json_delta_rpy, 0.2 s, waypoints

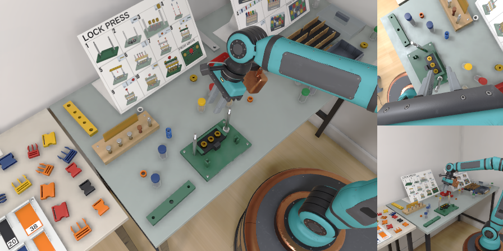R 511 -14 162, 21 29 -94, 81 -58 0, 31. Camera 304 525 949, 26 -47 -84, -88 -48 0

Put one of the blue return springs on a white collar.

{"arm": {"position": {"x": 54.0, "y": 36.7, "z": -30.3}, "rotation": {"roll": 0.2, "pitch": -0.4, "yaw": 1.5}}}
